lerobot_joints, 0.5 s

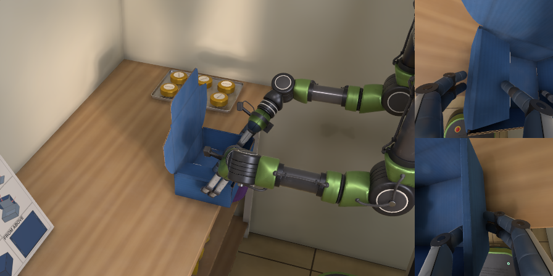R joints 0 -3 91 57 -67 70, 542 -106 27, 47 19 -86, 0 -97 -22, 4, tips 0 -14 144, 12 6 144, -12 9 144. L joints 4 -3 96 59 -72 70, 556 124 71, 51 -23 -83, -1 -96 27, 60, tips 0 39 145, 12 -38 147, -12 -38 147. Torso joints 690. Base. Camera 234 1300 1094, 23 -78 -59, -95 -30 4
{"right_j1.pos": -0.4, "right_j2.pos": -3.5, "right_j3.pos": 91.3, "right_j4.pos": 57.0, "right_j5.pos": -67.3, "right_j6.pos": 69.5, "right_grip.pos": 4, "right_thumb_x.pos": 0.0, "right_thumb_y.pos": -14.0, "right_thumb_z.pos": 143.9, "right_index_x.pos": 11.5, "right_index_y.pos": 6.5, "right_index_z.pos": 144.0, "right_middle_x.pos": -11.5, "right_middle_y.pos": 8.7, "right_middle_z.pos": 144.3, "left_j1.pos": 3.7, "left_j2.pos": -2.9, "left_j3.pos": 96.2, "left_j4.pos": 59.5, "left_j5.pos": -72.2, "left_j6.pos": 70.0, "left_grip.pos": 48, "left_thumb_x.pos": 0.0, "left_thumb_y.pos": 39.4, "left_thumb_z.pos": 145.2, "left_index_x.pos": 11.5, "left_index_y.pos": -37.8, "left_index_z.pos": 146.8, "left_middle_x.pos": -11.5, "left_middle_y.pos": -37.9, "left_middle_z.pos": 146.7, "t1.pos": 690.0, "forward.pos": 0.0, "left.pos": 0.0, "turn_left.pos": 0.0}

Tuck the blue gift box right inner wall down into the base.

{"right_j1.pos": -0.3, "right_j2.pos": -3.5, "right_j3.pos": 91.5, "right_j4.pos": 57.1, "right_j5.pos": -67.3, "right_j6.pos": 69.6, "right_grip.pos": 0, "right_thumb_x.pos": 0.0, "right_thumb_y.pos": 4.9, "right_thumb_z.pos": 134.9, "right_index_x.pos": 11.5, "right_index_y.pos": -6.4, "right_index_z.pos": 138.1, "right_middle_x.pos": -11.5, "right_middle_y.pos": -5.0, "right_middle_z.pos": 138.3, "left_j1.pos": 3.6, "left_j2.pos": -2.7, "left_j3.pos": 104.4, "left_j4.pos": 55.0, "left_j5.pos": -77.0, "left_j6.pos": 77.0, "left_grip.pos": 65, "left_thumb_x.pos": 0.0, "left_thumb_y.pos": 52.6, "left_thumb_z.pos": 145.9, "left_index_x.pos": 11.5, "left_index_y.pos": -47.8, "left_index_z.pos": 146.8, "left_middle_x.pos": -11.5, "left_middle_y.pos": -47.9, "left_middle_z.pos": 146.7, "t1.pos": 689.9, "forward.pos": -0.1, "left.pos": 0.0, "turn_left.pos": 0.0}
